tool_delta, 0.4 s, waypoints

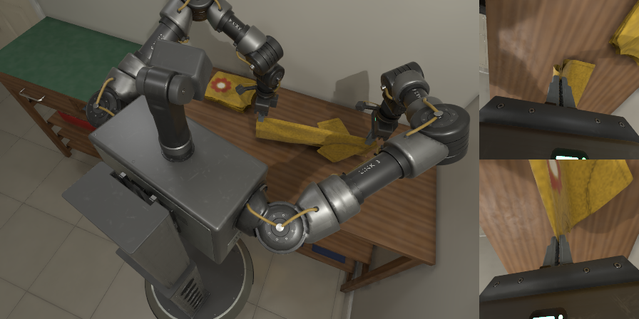R 492 785 596, 0 100 0, 23 0 97, 4. L 115 785 688, 0 100 0, 24 0 97, 3. Base. Camera 942, 4 84 54, 100 -4 0

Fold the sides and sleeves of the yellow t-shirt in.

R500474523494500500497 L499474524494500500497 B500500500
